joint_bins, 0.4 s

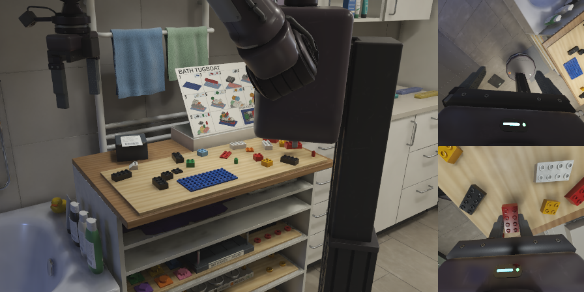R joints -32 114 -77 94 21 16 80, 56 -643 60, 0 0 -100, 37 -93 0, 30. L joints 149 32 -135 102 -75 45 146, 470 207 424, 0 0 -100, 0 -100 0, 110. Torso joints 845. Base. Camera 29 937 618, 19 -92 -35, -98 -21 1

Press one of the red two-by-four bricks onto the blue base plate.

132 163 153 182 106 104 117 0 128 128 129 129 128 128 129 255 128 128 128 128
